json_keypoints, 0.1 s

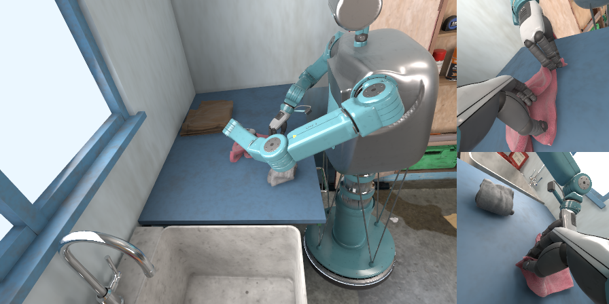R 343 -92 883, 8 6 -99, 81 58 10, 1, tips 17 38 124, 21 53 126, 9 54 126. L 461 -63 869, -2 -8 -100, 25 97 -9, 47, tips 15 -14 125, 21 -76 125, 4 -77 125. Base. Camera 316 922 1634, 20 -77 -61, -98 -12 -17
{"right": {"points": [333.2, -99.7, 1002.0, 334.7, -98.2, 881.6, 351.2, -86.2, 883.7], "thumb": [17.3, 37.9, 124.3], "index": [21.3, 53.4, 126.1], "middle": [9.1, 53.7, 125.7]}, "left": {"points": [463.9, -53.2, 988.8, 469.7, -30.9, 866.3, 453.1, -95.7, 872.1], "thumb": [15.1, -14.3, 124.7], "index": [21.0, -76.2, 125.2], "middle": [4.3, -76.7, 125.3]}, "base": [0.0, 0.0, 0.000]}

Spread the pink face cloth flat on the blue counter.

{"right": {"points": [333.8, -99.9, 1002.2, 335.5, -98.2, 881.8, 351.6, -86.6, 883.9], "thumb": [20.7, 76.2, 103.4], "index": [18.5, 25.5, 110.9], "middle": [5.1, 39.5, 117.3]}, "left": {"points": [462.8, -56.8, 985.0, 470.0, -29.9, 863.5, 453.2, -95.5, 866.9], "thumb": [16.1, -14.3, 124.7], "index": [20.9, -76.3, 125.2], "middle": [4.3, -77.3, 125.3]}}
